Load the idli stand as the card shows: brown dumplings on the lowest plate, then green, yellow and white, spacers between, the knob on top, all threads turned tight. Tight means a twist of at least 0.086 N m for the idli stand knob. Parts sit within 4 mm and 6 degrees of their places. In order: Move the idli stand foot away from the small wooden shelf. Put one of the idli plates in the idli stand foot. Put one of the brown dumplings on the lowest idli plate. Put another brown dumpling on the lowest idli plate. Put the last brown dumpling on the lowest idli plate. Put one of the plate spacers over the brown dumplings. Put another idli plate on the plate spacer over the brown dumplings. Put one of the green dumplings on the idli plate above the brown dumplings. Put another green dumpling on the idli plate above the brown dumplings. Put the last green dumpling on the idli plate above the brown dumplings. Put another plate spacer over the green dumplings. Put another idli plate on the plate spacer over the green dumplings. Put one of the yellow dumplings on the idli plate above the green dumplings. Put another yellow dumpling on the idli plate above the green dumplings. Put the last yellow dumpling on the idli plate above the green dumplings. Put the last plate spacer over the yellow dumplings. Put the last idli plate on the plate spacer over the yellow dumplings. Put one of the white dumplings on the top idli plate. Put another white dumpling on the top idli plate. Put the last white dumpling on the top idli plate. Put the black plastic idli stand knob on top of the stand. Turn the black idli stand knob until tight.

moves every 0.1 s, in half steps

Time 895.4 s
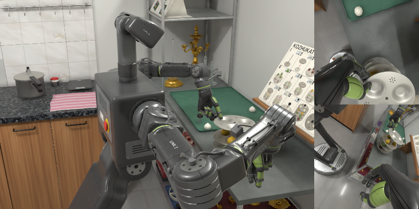C521 R568636466502597478490522597018t515531624i523563626m506563625r490540566l479539560e518596405 L564647601550550429524413456000t517456622i523443625m508445624r489457555l478458551e479611660

L500474496513504499500
L497484499
L498492501502500499500
hold
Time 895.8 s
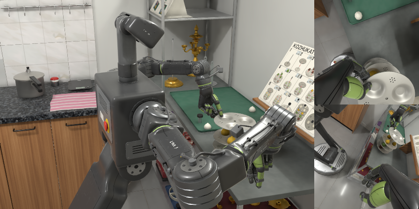C521 R568637466502597478490522597018t515531624i523563626m506563625r490540566l479539560e518596405 L564645600549553431523416452000t517456622i523443625m508445624r489457555l478458551e482609659

hold
L497504503497500499500
L497512508495500498500
L497518508
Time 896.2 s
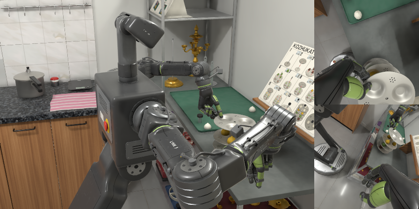C521 R568636466502597478490522597018t515531624i523563626m506563625r490540566l479539560e518596405 L565647601549551430523415453000t517456622i523443625m508445624r489457555l478458551e481610659

L497518503
L497510499499500498500
L499502496
L499498496
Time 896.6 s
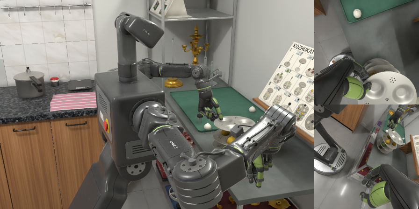C521 R568636466502597478490522597018t515531624i523563626m506563625r490540566l479539560e518596405 L565649601550551430522414454000t517455622i523443625m508445624r489457555l478458551e480611659

L500498494
L500498494
hold
L496496495
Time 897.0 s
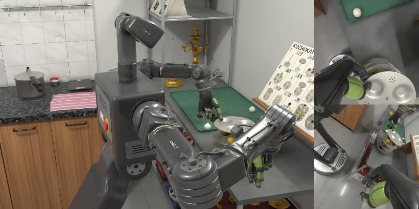C521 R568636466502597478490522597018t515531624i523563626m506563625r490540566l479539560e518596405 L565650600550551430522414453000t517456622i523443625m508445624r489457555l478458551e481611659

L494498496
L493498498
L494498502
L496498506
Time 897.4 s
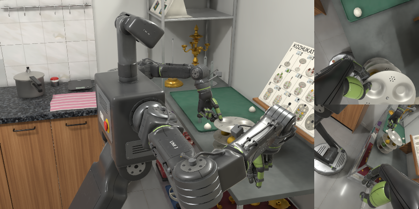C521 R568636466502597478490522597018t515531624i523563626m506563625r490540566l479539560e518596405 L564650600550551430522414453000t517456622i523443625m508445624r489457555l478458551e480611659

L496498506
L496496506
L494496507
L497498508
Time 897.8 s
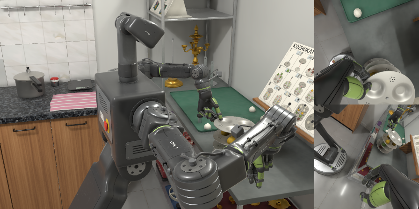C521 R568637466502597478490522597018t515531624i523563626m506563625r490540566l479539560e518596405 L564649600550551430522414453000t517456622i523443625m508445624r489457555l478458551e480611660

Lt502478489i498509497m497513493
L499498503e504494499
L498498501e501490502
L497498499e504498499
